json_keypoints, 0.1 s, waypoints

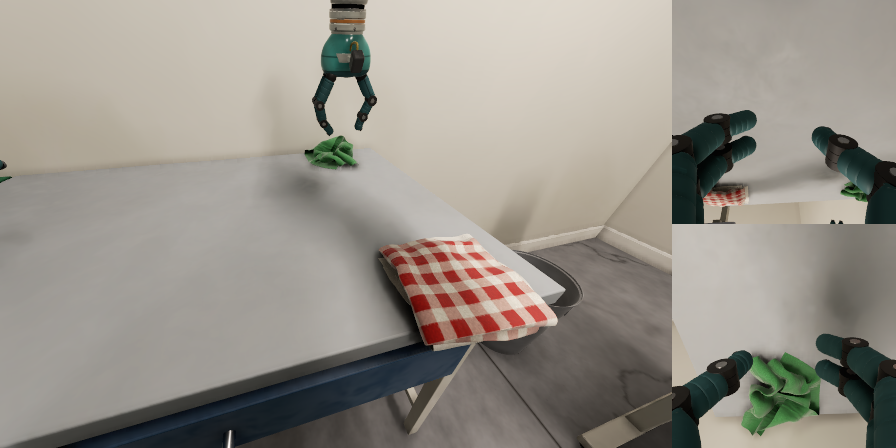R 680 -164 890, 14 -2 -99, 0 100 -2, 49, tips 0 -34 145, 12 33 147, -12 33 147. L 490 294 901, 10 -38 -92, 99 4 9, 43, tips 0 31 145, 12 -29 146, -12 -30 147. Base. Head -14 34. Camera 188 -22 983, 80 -20 -56, -25 -97 0
{"right": {"points": [663.1, -161.4, 1008.6, 679.9, -198.5, 890.5, 680.0, -129.2, 889.0], "thumb": [0.0, -33.6, 145.4], "index": [11.5, 32.9, 146.7], "middle": [-11.5, 32.9, 146.8]}, "left": {"points": [478.0, 340.3, 1011.2, 521.7, 295.7, 903.9, 458.7, 293.1, 898.1], "thumb": [0.0, 30.9, 145.3], "index": [11.5, -29.3, 146.2], "middle": [-11.5, -29.9, 146.5]}, "base": [0.0, 0.0, 0.000], "head": [-0.249, 0.599]}

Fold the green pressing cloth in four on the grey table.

{"right": {"points": [678.8, -168.0, 1009.6, 697.2, -203.3, 891.2, 697.3, -133.9, 890.8], "thumb": [0.0, -33.1, 145.4], "middle": [-11.5, 33.3, 146.8]}, "left": {"points": [478.5, 339.1, 1012.0, 521.9, 295.4, 904.2, 458.9, 293.0, 898.4], "thumb": [0.0, 30.7, 145.3], "index": [11.5, -29.5, 146.2], "middle": [-11.5, -30.0, 146.5]}, "base": [0.3, -0.2, 0.000], "head": [-0.232, 0.596]}
